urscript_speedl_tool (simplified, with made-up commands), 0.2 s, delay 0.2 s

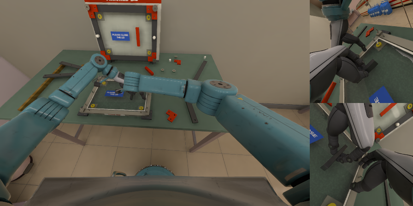R -54 460 394, 15 99 3, 11 -5 99, 59, tips 15 10 124, 24 84 125, 6 84 125. L -133 465 401, 15 99 2, -98 14 11, 5, tips 15 -35 124, 21 -55 125, 6 -54 125. Base. Head 0 55. Camera 500, 0 82 57, 100 0 0

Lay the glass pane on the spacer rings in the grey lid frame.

right: speedl(in_tool([0.000, 0.000, 0.000, 0.00, 0.00, 0.00]), a=5)
right: rq_move(97)
right: set_thumb([0.000, 0.000, 0.000])
right: set_index([0.000, 0.000, 0.000])
right: set_middle([0.000, 0.000, 0.000])
left: speedl(in_tool([0.000, 0.000, -0.003, 0.00, 0.00, 0.00]), a=5)
left: rq_move(255)
left: set_thumb([0.000, 0.000, 0.000])
left: set_index([0.000, 0.000, 0.000])
left: set_middle([0.000, 0.000, 0.000])
set_base([0.000, 0.000, 0.00])
set_head([0.00, 0.00])
